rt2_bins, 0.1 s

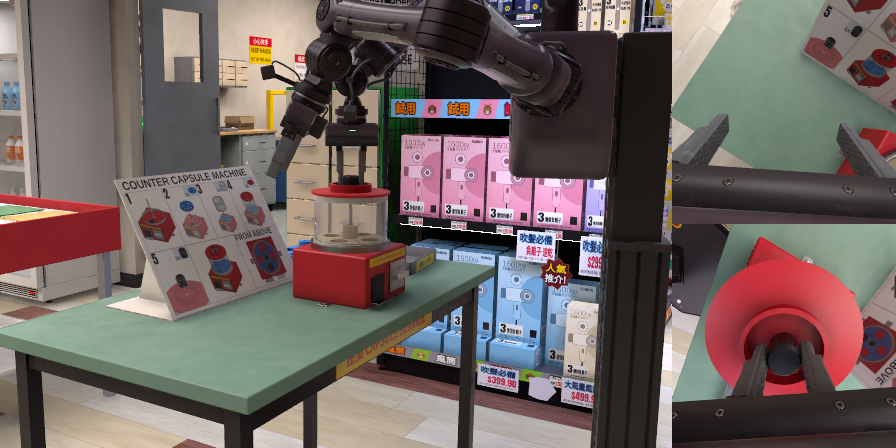R 469 23 254, 0 0 -100, 95 30 0, 33. L 525 320 304, 41 9 -91, 20 -98 0, 110. Base. Camera 66 1577 420, 27 -95 -16, -96 -27 1

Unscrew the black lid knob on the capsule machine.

0 128 128 128 128 128 171 145 128 128 128 128 128 128 0 128 128 128
